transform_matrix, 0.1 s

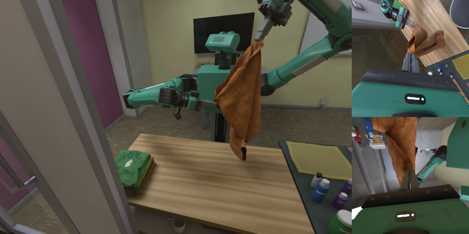R 495 -32 1145, -35 90 -26, -92 -38 -5, 4. L 463 121 1402, 32 -44 -84, -51 67 -54, 2. Base. Camera 1184 15 1458, -83 -28 -48, -28 96 -7
right matrix: 0.143 -0.925 -0.352 0.495 -0.221 -0.377 0.900 -0.032 -0.965 -0.051 -0.258 1.145; gripper: 0.004
left matrix: -0.797 -0.512 0.320 0.463 -0.604 0.666 -0.437 0.121 0.011 -0.542 -0.840 1.402; gripper: 0.002
base: 0.000 0.000 0.000

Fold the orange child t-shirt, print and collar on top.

right matrix: 0.176 -0.937 -0.300 0.493 -0.268 -0.339 0.902 -0.052 -0.947 -0.078 -0.311 1.157
left matrix: -0.832 -0.453 0.321 0.464 -0.554 0.717 -0.424 0.125 -0.038 -0.530 -0.847 1.397; gripper: 0.000
